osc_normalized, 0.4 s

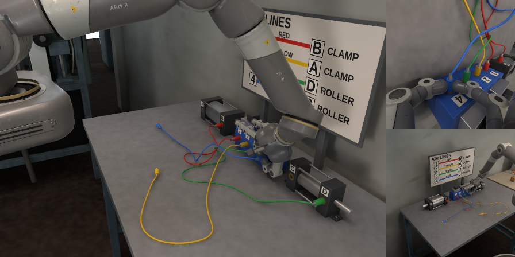R 698 -115 46, 26 61 -75, 12 75 65, 7, tips 0 -17 158, 30 129 152, 0 12 161, -30 120 162. Base. Camera 0 -684 560, 54 72 -43, 80 -60 0

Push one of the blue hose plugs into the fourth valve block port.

[-0.028, 0.013, 0.000, 0.000, 0.000, 0.000, 1.00, 0.000, 0.000, 0.000, 0.000, 0.011, -0.012, 0.000, 0.000, 0.000, 0.000, 0.023, -0.024, 0.000, 0.000, 0.000]
